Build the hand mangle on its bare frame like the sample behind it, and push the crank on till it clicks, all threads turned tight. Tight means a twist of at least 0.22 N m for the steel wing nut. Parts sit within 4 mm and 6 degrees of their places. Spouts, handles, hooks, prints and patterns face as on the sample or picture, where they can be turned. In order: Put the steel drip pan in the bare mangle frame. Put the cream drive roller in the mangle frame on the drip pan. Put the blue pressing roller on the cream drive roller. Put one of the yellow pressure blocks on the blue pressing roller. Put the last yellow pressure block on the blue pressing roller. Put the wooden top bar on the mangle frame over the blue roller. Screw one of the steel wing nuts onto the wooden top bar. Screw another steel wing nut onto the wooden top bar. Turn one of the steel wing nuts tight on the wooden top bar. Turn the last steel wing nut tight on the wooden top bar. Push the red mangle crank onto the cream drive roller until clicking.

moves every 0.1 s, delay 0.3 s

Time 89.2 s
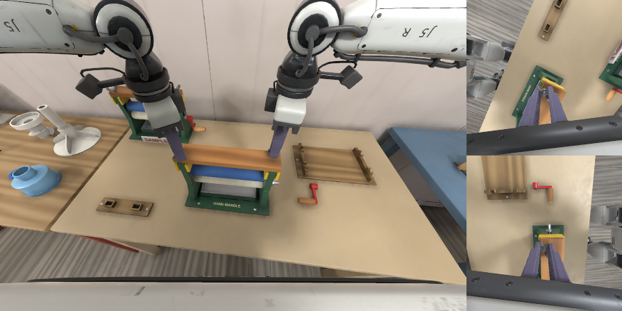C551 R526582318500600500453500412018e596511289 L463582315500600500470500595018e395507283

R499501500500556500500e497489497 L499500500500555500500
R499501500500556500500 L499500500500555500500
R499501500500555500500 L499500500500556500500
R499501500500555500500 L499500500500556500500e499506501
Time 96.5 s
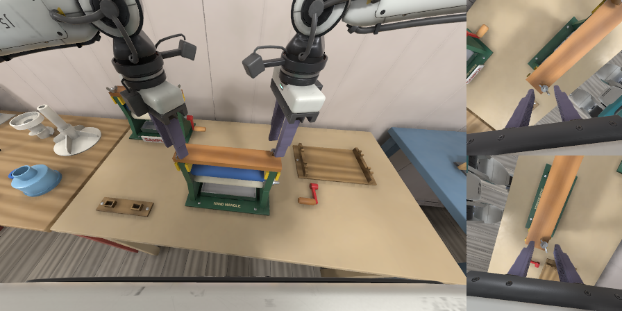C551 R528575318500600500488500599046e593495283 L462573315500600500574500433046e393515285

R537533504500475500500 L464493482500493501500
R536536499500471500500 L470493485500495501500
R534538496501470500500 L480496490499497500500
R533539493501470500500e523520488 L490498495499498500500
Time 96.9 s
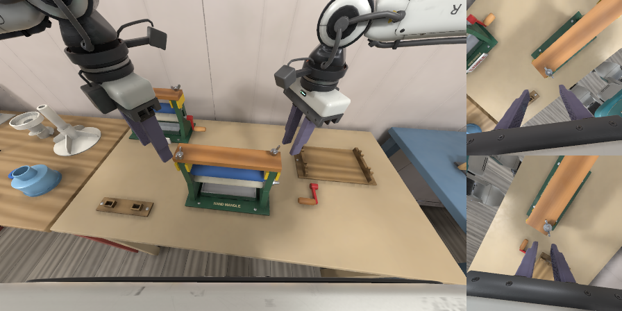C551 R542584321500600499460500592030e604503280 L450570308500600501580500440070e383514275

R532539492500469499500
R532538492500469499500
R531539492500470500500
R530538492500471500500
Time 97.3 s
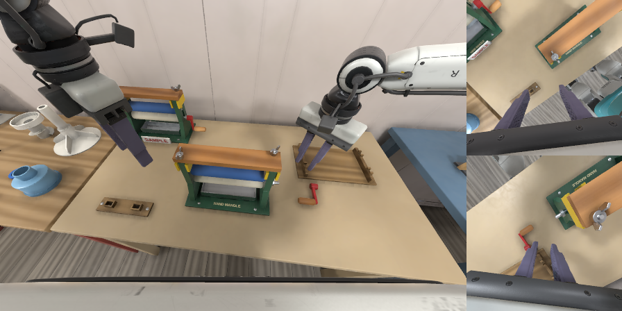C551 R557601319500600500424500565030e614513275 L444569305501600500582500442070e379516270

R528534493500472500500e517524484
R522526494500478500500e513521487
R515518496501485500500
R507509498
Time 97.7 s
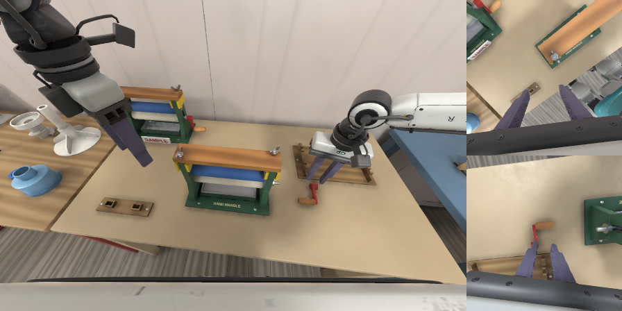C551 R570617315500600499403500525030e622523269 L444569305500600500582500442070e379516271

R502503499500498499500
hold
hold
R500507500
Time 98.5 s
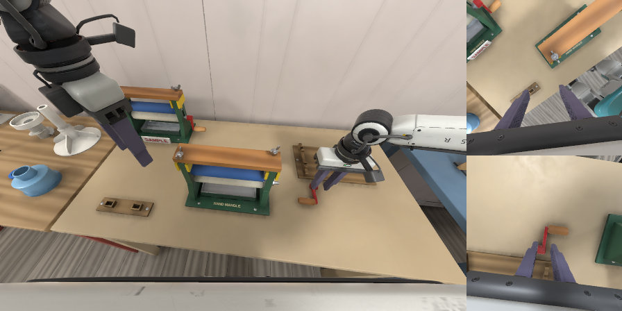C551 R574626314501600500401501512030e624528268 L444569305500600500582500442070e379516271

R500519501500500501470
R500511500
hold
hold
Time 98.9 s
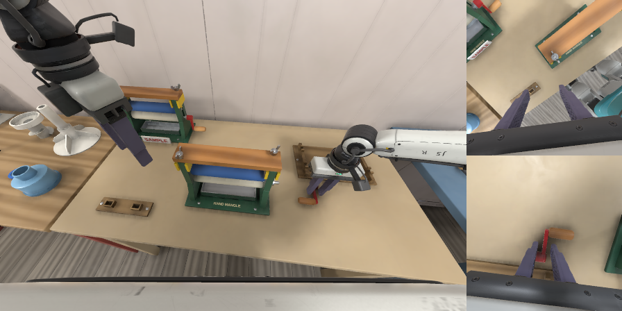C551 R574636314500600500401500512030e623534270 L444568305500600500582500442070e379515271

hold
R500500500
hold
hold
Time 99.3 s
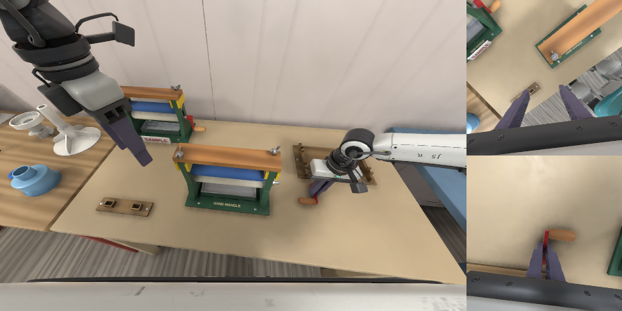C551 R574637314500600500401500512008e623534270 L444568305500600500582500442070e379515271

hold
R500491500
R499483500500498500500
R498482501499492500500
R496487501498484500500
R494491502496476501500
R493492502496471501500
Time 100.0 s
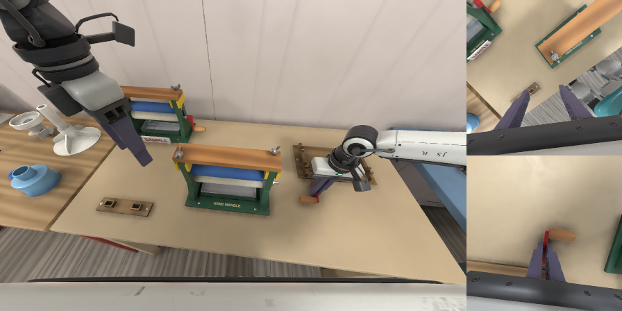C551 R574632314500600500400500509008e624532269 L444568305500600500582500442070e379515271

R493493502496469502500e493494509
R493493501496468503500
R492493502495468503500
R492492502496469504500
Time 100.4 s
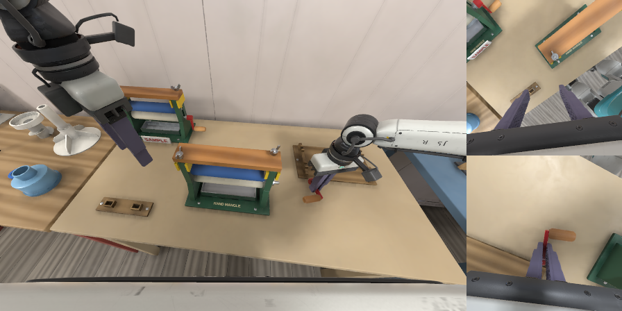C551 R571628315500600495404498472008e621530272 L444568305500600500582500442070e379515271

R492492502496469505500
R492493501496468505500
R491494502496468505500
R491493502496468506500
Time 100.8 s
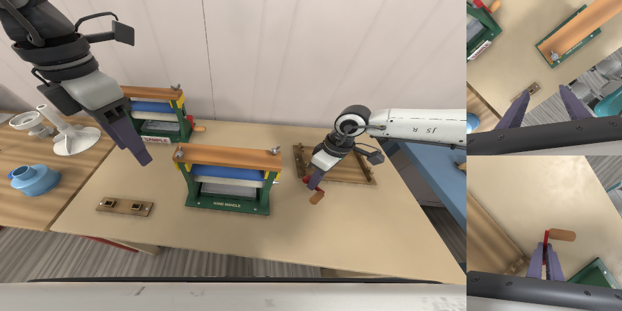C551 R568625316499599488428490431008e618530276 L444568305500600500582500442070e379515271

R490493501496469507500e491498509
R490494501496469507500
R490494501496469507500
R489495501497469508500
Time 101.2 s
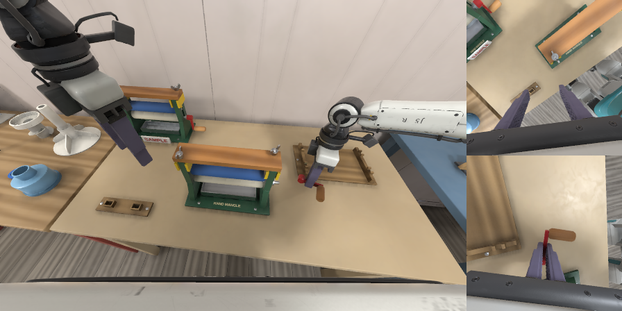C551 R564622317498598481469481407008e614530280 L444568305500600500582500442070e379515271

R488496501497469509500
R488496500496469509500
R487496500496469510500
R487498499497470511500
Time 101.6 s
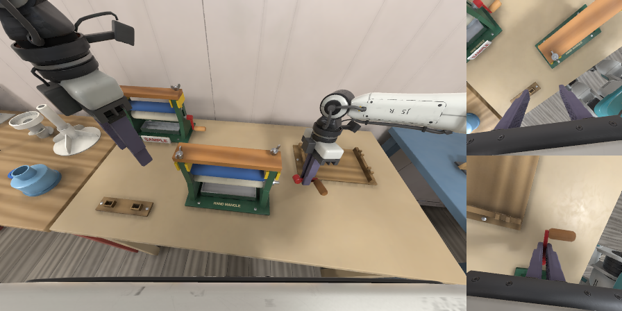C551 R559620317497597474517475405008e610531284 L444568305500600500582500442070e379515271

R486498499497470511500e489504509
R486498499497470511500e487503510
R486499500497470512500e486504509
R486500499497470512500
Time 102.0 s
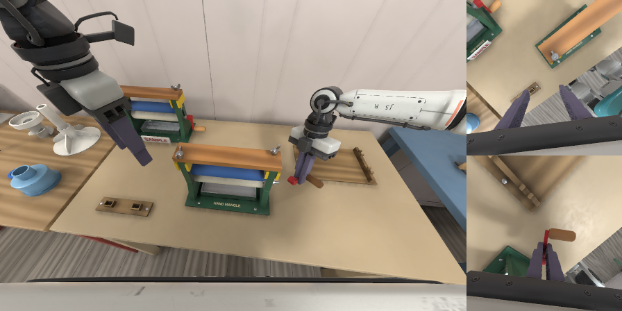C551 R553618317496594467562477425008e606534287 L444568305500600500582500442070e379515271

R486498499497471512500
R487498498497473512500
R489500498498479510500
R493500499499486507500
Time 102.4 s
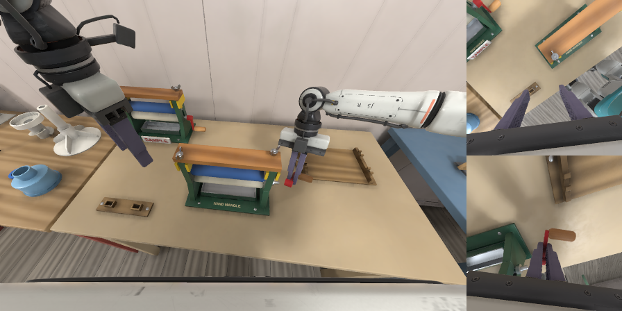C551 R547618316496592461591488461008e600537291 L444569305500600500582500442070e379515271

R497500500499493504500
R499500500
hold
hold
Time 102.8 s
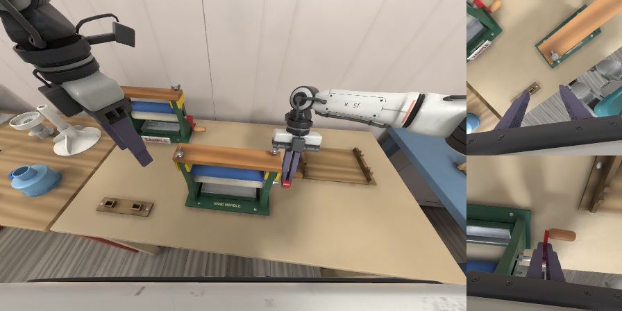C551 R543618316495590457599500488008e597539293 L444569305500600500582500442070e379516271

R495499501
R490499501
R489499501
R492500501
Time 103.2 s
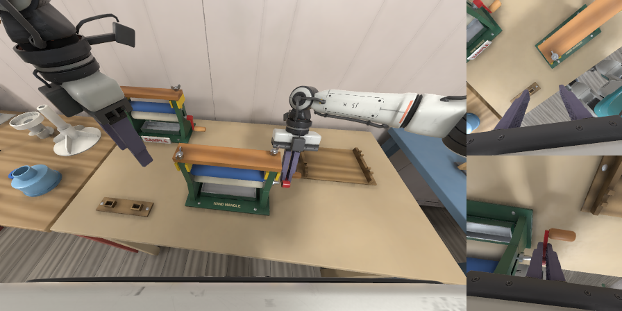C551 R542618316495590456599500489008e596539293 L444569305500600500582500442070e379516271

R492500501
R492500501
R492500501
R492500501
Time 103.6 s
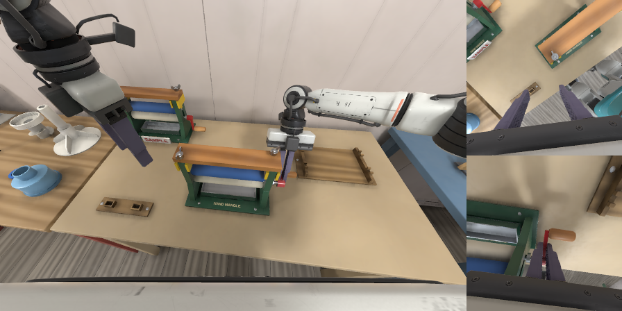C551 R538618316495590456599500489008e594539295 L444569305500600500582500442070e379516271

R492500501
R491499501
R489499501
R488499501501500501500
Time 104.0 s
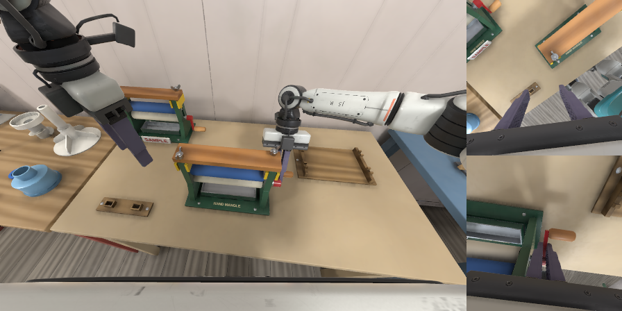C551 R536618317496590456599500489008e591540296 L444568305500600500582500442070e379516271

R487499501
R488499501
R490499501
R493499500
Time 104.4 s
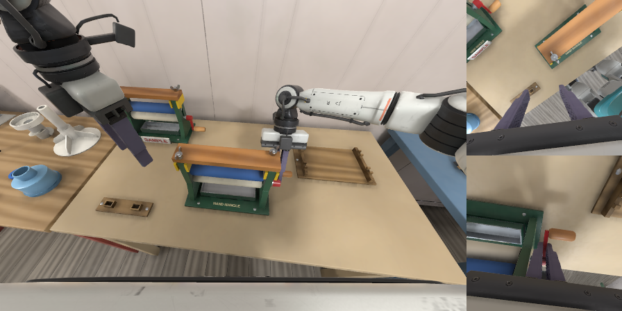C551 R535618317497590456599498490008e590540296 L444568305500600500582500442070e378516271

R497499500
R499500500
hold
hold
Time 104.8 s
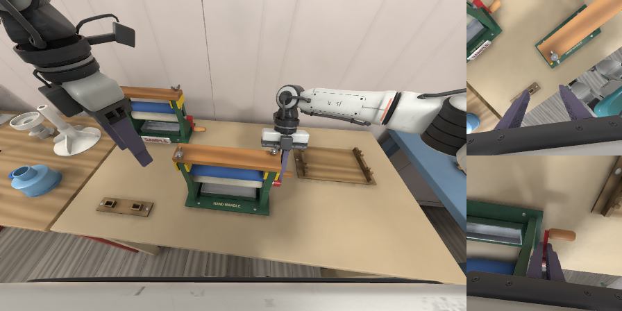C551 R536618317496590456599499490008e591540296 L444569305500600500582500442070e379516271

R499499500500500501514
hold
hold
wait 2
R499498501500500500500
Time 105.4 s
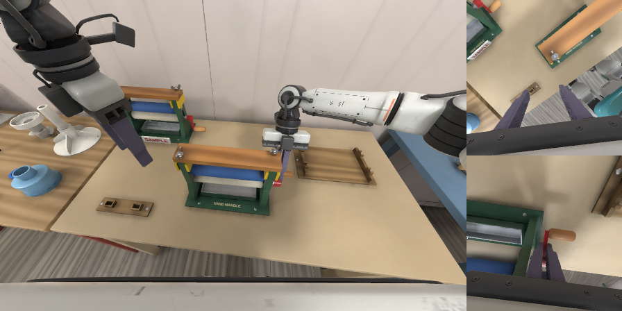C551 R536618317496590456599500490008e592540296 L444569305500600500582500442070e379516271

R500493504
R500487507
R502484510
R507488513e496490503
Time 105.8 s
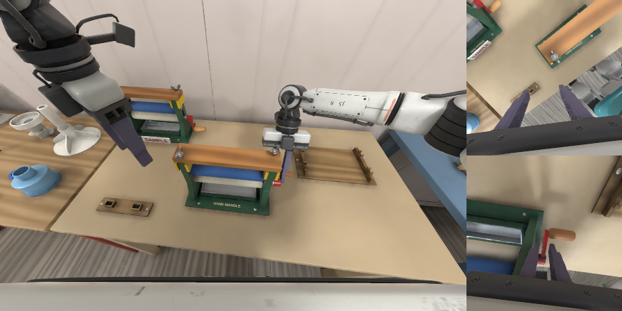C551 R536617317496590456599500490022e591539296 L444569305500600500582500442070e379516271

R514498518e496495501
R520508520
R520514517
R516515512
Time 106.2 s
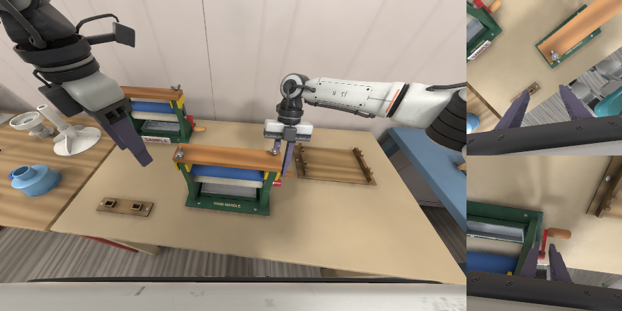C551 R538612322495590456599500490022e590536297 L444568305500600500582500442070e379516271

R508515505501500499500
R502517498
R499518493
R499517491
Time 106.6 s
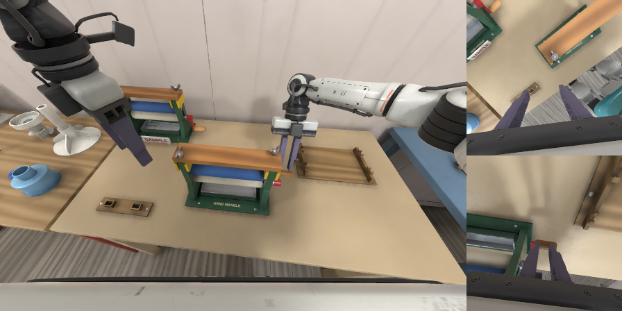C551 R545617329495590456599500489022e589539297 L444568305500600500582500442070e379515271

R499515489
R499514488
R499511488
R499508488
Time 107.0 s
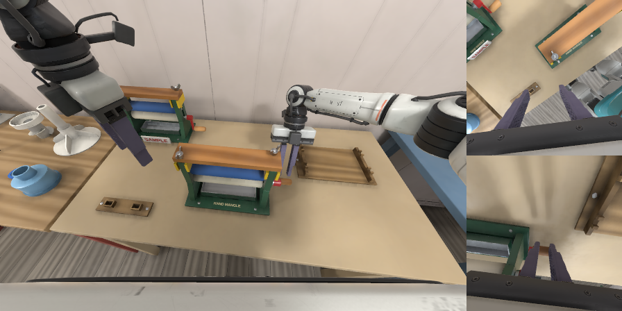C551 R545625325496590457599499490022e590543296 L444568305500600500582500442070e379515271

R499506490
R498504492
R499503493
R500502494
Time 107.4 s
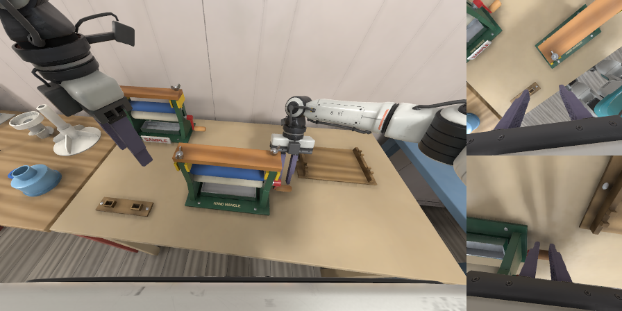C551 R545629320496590457599499490022e593544295 L444568305500600500582500442070e379515271

R500501496
hold
hold
hold
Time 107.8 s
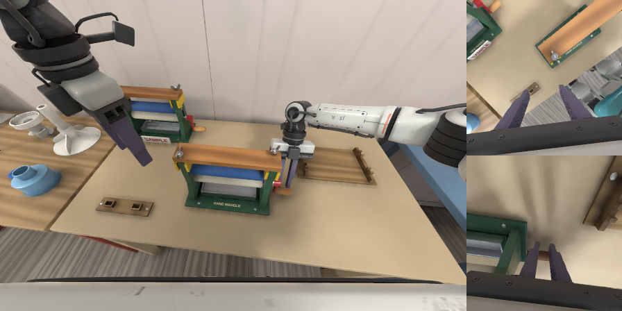C551 R544630317496590457599499489022e595544294 L444568305500600500582500442070e379515271

R500496508
R501490515
R502481518
R502475518
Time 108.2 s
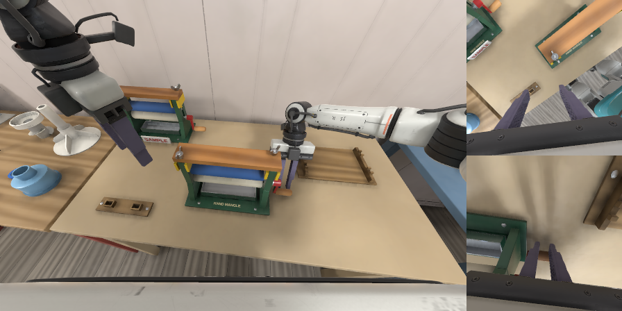C551 R544630319496590457599500490022e594544294 L444568305500600500582500442070e379515271

R502473515
R502473510502500500540
R504471508506500499540
R508467508511500499540e519474491 Le500499500
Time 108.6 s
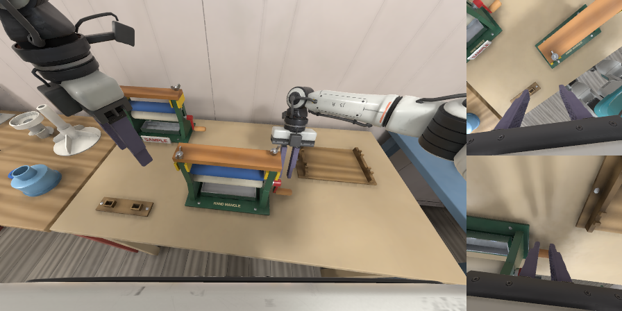C551 R545620326496590457599500490022e591540296 L444568305500600500582500442070e379515271

R511461510515500499540
R513455511518500498540
R512453512518500498522
R511455511517500499500
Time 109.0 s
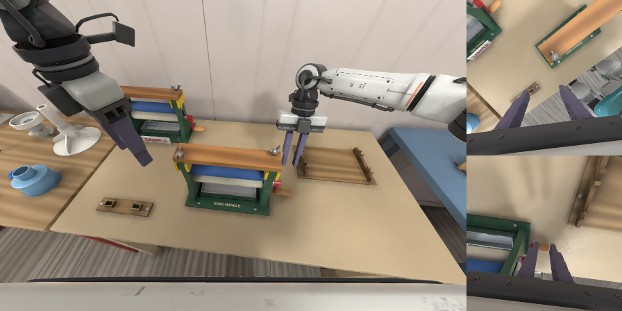C551 R548606330497596471599500489048e598530292 L444569305500600500582500442070e379515271

R509465509513500499500
R506476506509500499500
R503489503
R501497501
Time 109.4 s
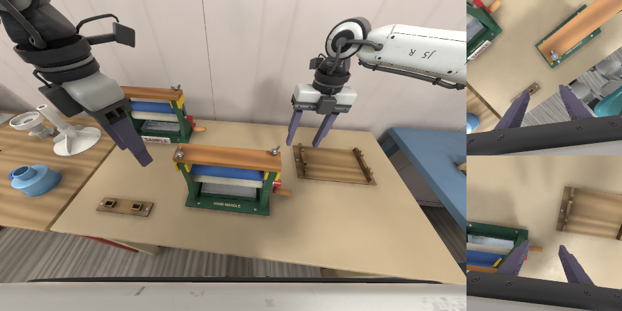C551 R553587335499600497599501489070e607521284 L444569305500600500582500442070e379516271

R500500500
hold
hold
hold
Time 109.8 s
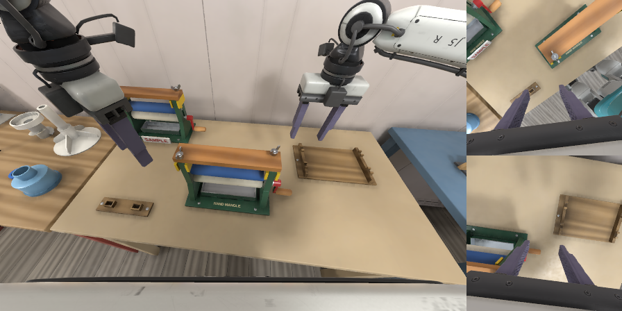C551 R554584335500600500599500489070e608520283 L444569305500600500582500442070e379515271

hold
hold
hold
hold
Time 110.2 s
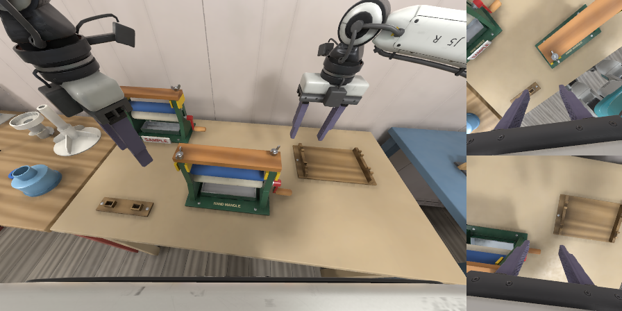C551 R554584335500600500599500489070e608520283 L444569305500600500582500442070e379515271

hold
hold
hold
hold
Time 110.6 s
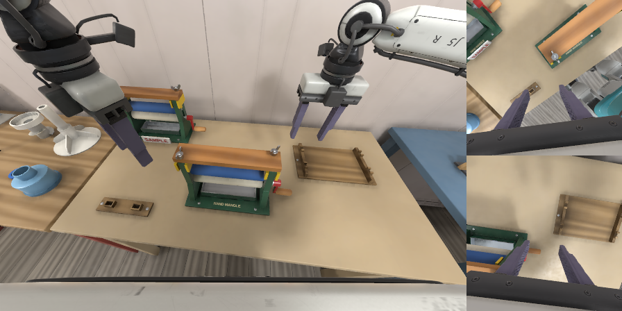C551 R554584335500600500599500489070e608520283 L444569305500600500582500442070e379515271

done
